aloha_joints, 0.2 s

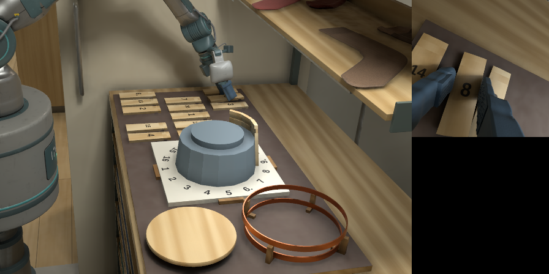R joints -30 55 84 -47 24 -121, 697 297 43, 48 -7 -88, 17 -97 18, 38. Torso joints 247. Base. Camera 347 -1234 701, 16 87 -46, 99 -15 5
[-0.522, 0.963, 1.473, -0.827, 0.424, -2.119, 0.42, 0.247, 0.000, 0.000, 0.000]

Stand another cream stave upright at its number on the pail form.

[-0.493, 0.921, 1.560, -1.003, 0.313, -2.098, 0.31, 0.247, 0.000, 0.000, 0.000]
